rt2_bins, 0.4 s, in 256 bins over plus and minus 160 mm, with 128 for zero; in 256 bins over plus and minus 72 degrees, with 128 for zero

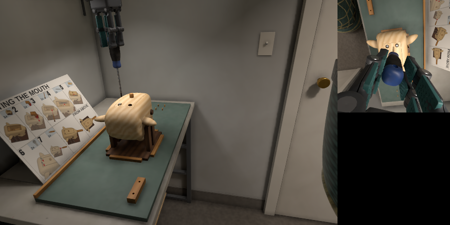R 741 -242 1256, -1 -1 -100, 97 -25 -1, 31. Base. Camera 293 341 1329, 37 -83 -42, -92 -39 -4

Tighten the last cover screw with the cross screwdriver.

0 131 129 128 129 128 209 255 128 128 128
